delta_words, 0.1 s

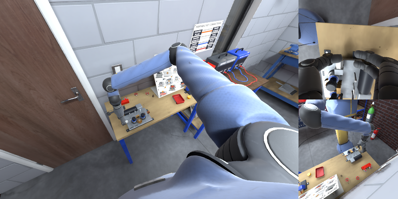R -224 758 493, 1 100 0, -47 0 88, 30, tips 0 -27 159, 15 25 160, -15 25 160. Base. Camera 813, 0 72 69, 100 0 0

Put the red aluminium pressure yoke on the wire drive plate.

R left 6 up 21 away 7 ccw 4 open 29t500486509i500521517m500520517 B500500500
